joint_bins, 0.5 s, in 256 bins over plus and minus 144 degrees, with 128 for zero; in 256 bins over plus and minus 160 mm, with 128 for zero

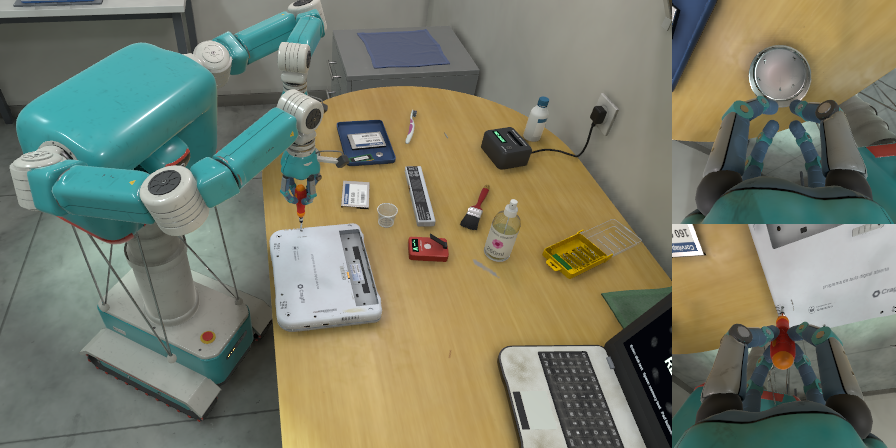R joints 107 23 -64 74 97 -102 -169, 478 16 892, -1 -1 -100, -43 -90 1, 17, tips 0 -16 122, 14 0 122, 0 14 122, -16 0 122. L joints 73 87 -45 141 -73 94 18, 313 290 840, 0 0 -100, 57 -82 0, 22, tips 0 18 123, 18 0 123, 0 -18 123, -18 0 123. Torso joints 251. Base. Camera 921 -764 1674, -30 65 -69, 90 44 3

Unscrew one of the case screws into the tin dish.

128 128 128 128 128 128 159 4 128 129 127 128 128 128 128 128 127 129 128 127 128 128 128 128 128 128 128 44 128 128 128 128 128 128 128 128 128 128 128 128 128 128 128 128
